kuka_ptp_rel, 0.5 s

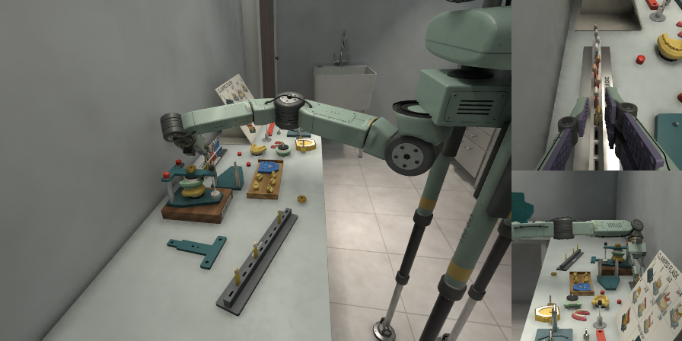R joints 26 100 -101 57 -120 106 111, 903 -156 81, 5 -74 -67, -100 -7 0, 20. Torso joints 592. Base. Camera 427 691 503, 26 -84 -48, -96 -27 -5

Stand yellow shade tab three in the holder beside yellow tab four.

PTP_REL {A1 -0.11, A2 3.20, A3 1.20, A4 -0.44, A5 1.17, A6 1.62, A7 -2.67}
